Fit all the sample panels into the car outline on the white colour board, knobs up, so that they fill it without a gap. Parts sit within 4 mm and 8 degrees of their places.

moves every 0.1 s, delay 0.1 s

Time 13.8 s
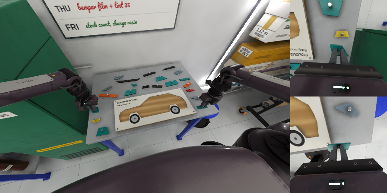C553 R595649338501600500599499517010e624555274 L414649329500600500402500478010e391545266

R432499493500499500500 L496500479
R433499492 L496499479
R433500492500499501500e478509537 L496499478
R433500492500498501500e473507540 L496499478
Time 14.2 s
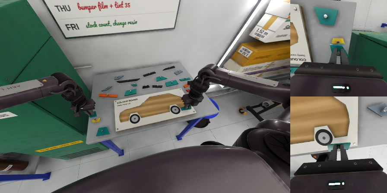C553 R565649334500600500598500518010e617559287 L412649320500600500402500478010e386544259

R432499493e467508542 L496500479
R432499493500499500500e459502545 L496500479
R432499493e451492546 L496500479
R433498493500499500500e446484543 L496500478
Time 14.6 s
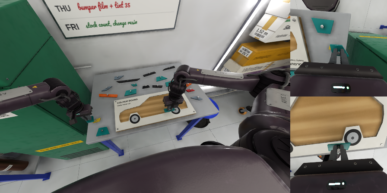C553 R535649332500600500598500520010e600559306 L411649311500600500402500478010e381544252

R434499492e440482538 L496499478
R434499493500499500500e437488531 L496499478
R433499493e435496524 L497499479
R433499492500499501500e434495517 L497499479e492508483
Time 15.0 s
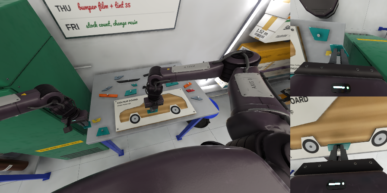C553 R506649329501600500598499521010e574553320 L409649302500600500402500478010e378544244

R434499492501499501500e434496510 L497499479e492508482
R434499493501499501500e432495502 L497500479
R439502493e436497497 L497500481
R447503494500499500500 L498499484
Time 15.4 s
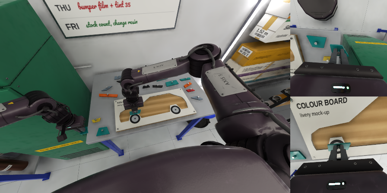C553 R478649326501600500597499522010e545550322 L408649293500600500402500478010e375546236

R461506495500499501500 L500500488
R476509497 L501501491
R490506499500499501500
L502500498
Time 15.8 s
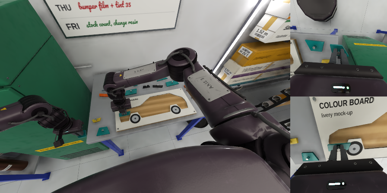C553 R465652325500600500597500523010e534553320 L408649290500600500402500478010e374547233

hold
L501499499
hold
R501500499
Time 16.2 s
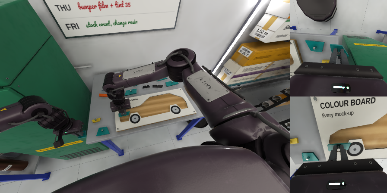C553 R465652325500600500597500524010e533554319 L407649289500600500402500478010e374547232

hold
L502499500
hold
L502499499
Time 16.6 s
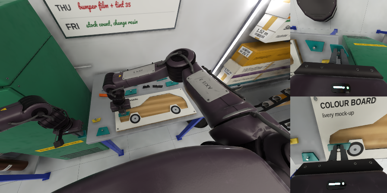C553 R465653325500600500597500524010e533554319 L408649290500600500402500478010e374547233

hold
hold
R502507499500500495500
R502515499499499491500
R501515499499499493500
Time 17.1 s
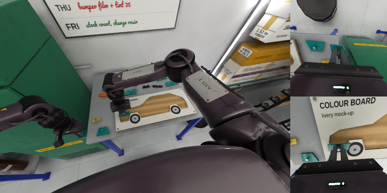C553 R465655325505600499597495524010e527556317 L408649290500600500402500478010e374547233

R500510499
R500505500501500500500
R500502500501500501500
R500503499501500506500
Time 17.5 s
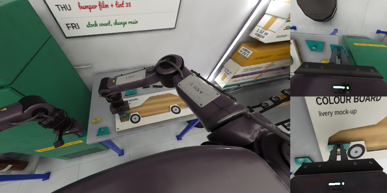C553 R465659325510600499596491525010e525557316 L408649290500600500402500478010e374547233

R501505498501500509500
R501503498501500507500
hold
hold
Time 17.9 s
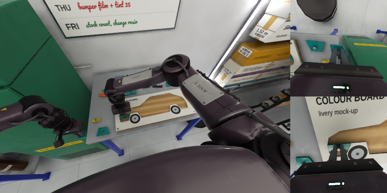C553 R465661325500600501597500525010e531558318 L408649290500600500402500478010e374547232

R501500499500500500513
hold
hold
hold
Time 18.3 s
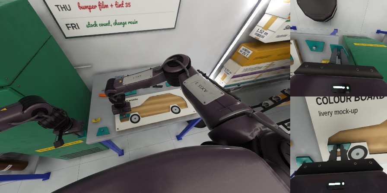C553 R465661325500600500597500524010e531558319 L408649290500600500402500478010e374547233

hold
hold
R502496499 L503498499500503500500
R502484499 L512497499500514500500
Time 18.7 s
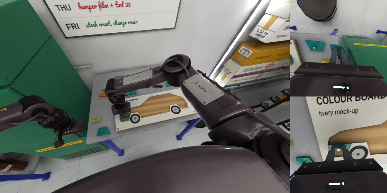C553 R465661325500600500597500525023e531558319 L408649290500600500402500479010e374547233

R502473501 L523496499500527501500
R508479507500497500500 L536497498500539501500e508491526
R516491514500494500500 L548498497500548500500
R526495525499492500500 L556499498500552500500
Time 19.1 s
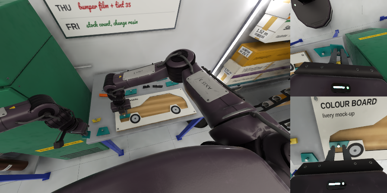C553 R467653327500600501596500528023e535553320 L420649289500600500403500525010e378545243

R533493534499491500500 L560500498500553500500e523495546
R538494539500490500500 L561499497500553500500e529494548
R541497541500490500500 L561499497500552500500e535495548
R541498542500490500500 L561499497500552499500e541496546
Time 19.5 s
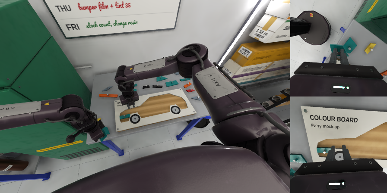C553 R481652342500600500591500541023e546550322 L445649288499600500452500588010e390543264

R541499542500489500500 L560499496500552499500e548496543
R541499542500489500500 L560499496500553500500
R541499541500490500500 L560499497500553500500
R538499539501490500500 L555500497500552499500
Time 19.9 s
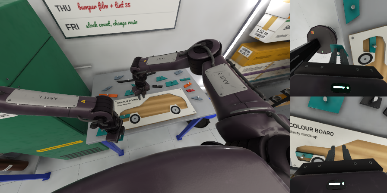C553 R496651359500600500584500554023e552548322 L468649287500600500520500598010e406541278

R532499534501490500500 L548501497500551499500e550495519
R523499524500491500500e498508501 L536502497500546499500
R514500515500493500500e496508501 L523502498501537499500
R507501506501496500500 L509501499501521499500
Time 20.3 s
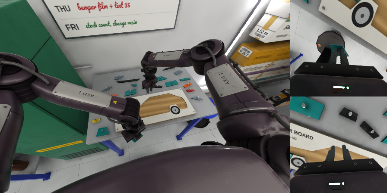C553 R511651375500600500575500567023e553549322 L490650286500600500586500551010e429539287

L501500499500507500500
hold
R500499498
hold
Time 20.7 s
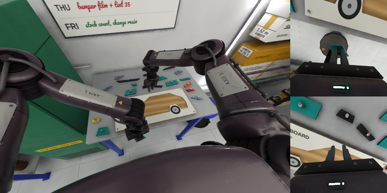C553 R512651376500600501573500568023e555548322 L491650287500600500592500540010e431538287

hold
hold
R500499498 L499500498
hold
hold
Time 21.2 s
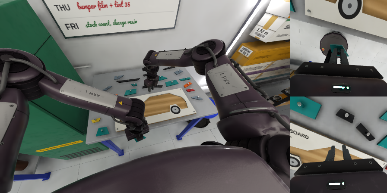C553 R512651376500600501573500568023e555548322 L491650286500600500592500540010e431539287

hold
L499499499 B502499499
B506494498
B513488495
R501501500 B520482492
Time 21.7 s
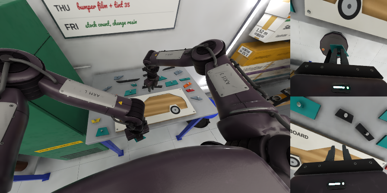C553 R513651377500600501573499568023e556548324 L492650287500600500592500540010e432539290

R502502501499500500500 B526476489
B532470488
B536466486
R502499499 B540463484
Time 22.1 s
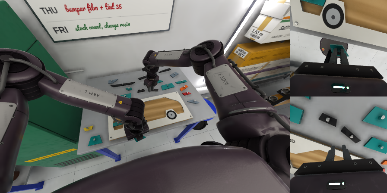C553 R512651377500600500573500568023e554549323 L491650287500600500592500540010e431539288

B543460483
B545458482
B545457482
B545458482
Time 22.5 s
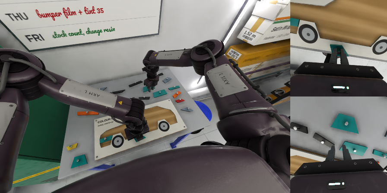C553 R512651376500600500573500568023e557548325 L491650287500600500592500540010e433539291

B544459483
B542461483
B539464485
B534468486
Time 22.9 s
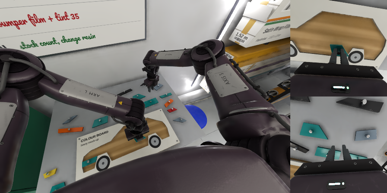C553 R512651376500600500573500568023e556548324 L491650286500600500592500540010e432538290

B529473488
B524478491
B518484493
B511490496
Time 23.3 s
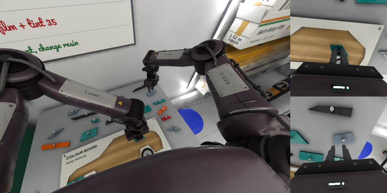C553 R512651375500600500573500568023e555548322 L491650286500600500592501540010e430538287

hold
hold
hold
hold
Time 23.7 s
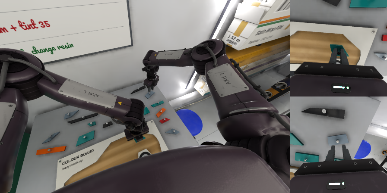C553 R512651375500600500573500568023e554548321 L491650286500600500592500540010e430538286

hold
hold
hold
hold
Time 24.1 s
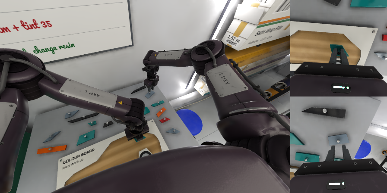C553 R512651376500600500573500568023e554548322 L491650287500600500592500540010e431539287

hold
hold
R496505501500496500500 L497505502
R493511504501493500500e486518500 L495512505
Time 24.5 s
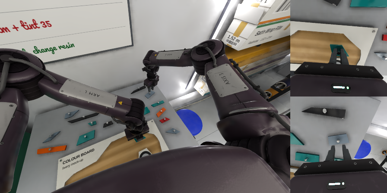C553 R512651376500600500573500569023e553549322 L491650287500600500592500540010e431539288

R494514502501495500500e489519500 L496515504
R498515500e490513499 L498516501
R500514498e491511499 L500515498
R500513498 L500512498
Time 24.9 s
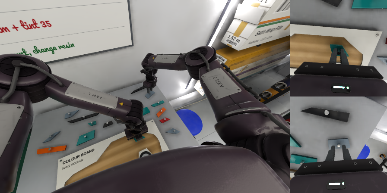C553 R510658377500600501568500573023e550555322 L490657288500600500592500540010e432543288

R500512498500500500500 L500509498
R500511498 L500506499
R500506498
L499501499
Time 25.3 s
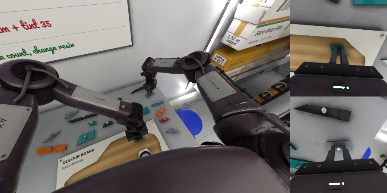C553 R510663378500600500568500573023e548558322 L490660288500600500592500540010e432545289

hold
hold
R500499499500500500476 L499501499500500500513
hold
hold
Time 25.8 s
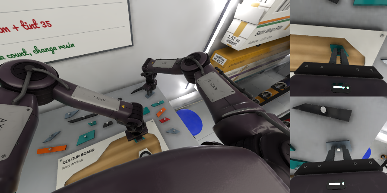C553 R510664378500600500568500573023e548558322 L490660288500600500592500540010e432545289

hold
hold
hold
R500496497 L499497498
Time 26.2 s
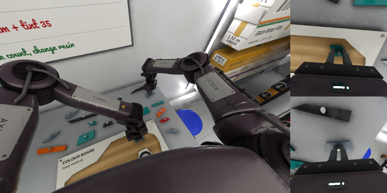C553 R510664378500600500568500573011e548558322 L490661288500600500592500540023e432546288

R500483498 L499484499
R499471497 L498473500500499500500
R496468489500502500500 L488479503500498500500
R493473478499503499500 L476491506500496500500
